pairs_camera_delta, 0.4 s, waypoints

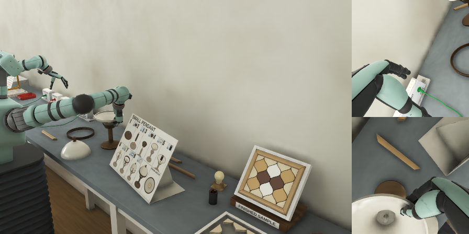R -344 23 1856, -50 32 80, 26 94 -22, 0, tips 12 33 105, 18 45 106, 4 46 105. L -771 -195 2165, 0 94 35, -95 11 -30, 81, tips 13 11 103, 18 -89 104, 3 -90 105. Base. Camera 845, 0 -94 -35

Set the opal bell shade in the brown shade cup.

R: position x=+0 y=+0 z=+0 rotation rx=+0.1 ry=+0.0 rz=+0.1 grip=+14 thumb thumb_x=+1 thumb_y=-9 thumb_z=-1 index index_x=+0 index_y=+13 index_z=+0 middle middle_x=+0 middle_y=+9 middle_z=+0 | L: position x=+0 y=+0 z=+0 thumb thumb_x=+0 thumb_y=+0 thumb_z=+0 index index_x=+0 index_y=+0 index_z=+0 middle middle_x=+0 middle_y=+0 middle_z=+0 | base forward=+0 left=+0 turn_left=+0.0
